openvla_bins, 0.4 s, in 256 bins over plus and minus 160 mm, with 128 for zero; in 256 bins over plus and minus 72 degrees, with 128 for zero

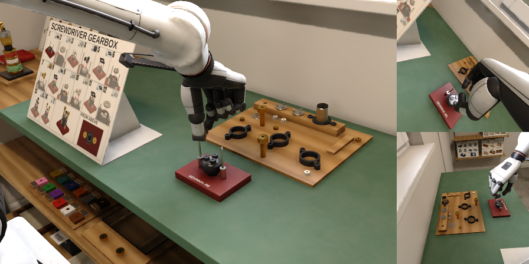R 20 3 923, 8 87 49, 36 -48 80, 4, tips 24 49 155, 25 86 157, 9 62 103, -14 58 93, -30 56 85. Base. Camera 566, -8 -87 -49

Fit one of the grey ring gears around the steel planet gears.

153 121 143 131 151 141 54 127 117 129 126 139 127 128 128 129 128 127 129 128 128 128 128 128 128
